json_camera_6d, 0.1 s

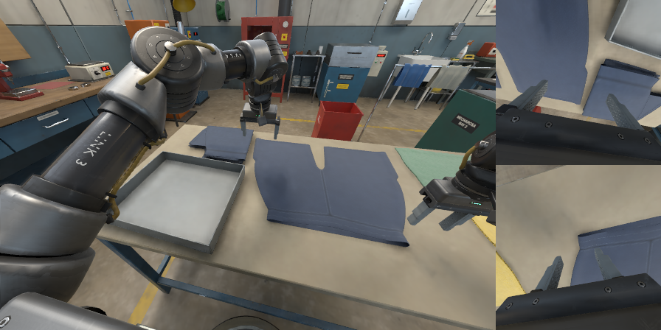R 449 141 408, 1 76 65, -98 -13 16, 60. L 46 -120 641, 6 58 81, -98 -13 16, 110. Base. Head 12 40. Camera 1293, 0 -77 -64
{"right": {"position": [0.449, 0.141, 0.408], "rotation": [-0.211, 0.632, -0.746, -0.978, -0.131, 0.164], "gripper": 0.060}, "left": {"position": [0.046, -0.120, 0.641], "rotation": [-0.199, 0.806, -0.558, -0.978, -0.131, 0.160], "gripper": 0.110}, "base": [0.000, 0.000, 0.000], "head": [0.209, 0.698]}

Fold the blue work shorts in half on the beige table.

{"right": {"position": [0.440, 0.140, 0.410], "rotation": [-0.209, 0.632, -0.746, -0.978, -0.130, 0.164], "gripper": 0.052}, "left": {"position": [0.047, -0.119, 0.642], "rotation": [-0.198, 0.806, -0.558, -0.979, -0.129, 0.160], "gripper": 0.070}, "base": [0.000, 0.000, 0.000], "head": [0.211, 0.698]}
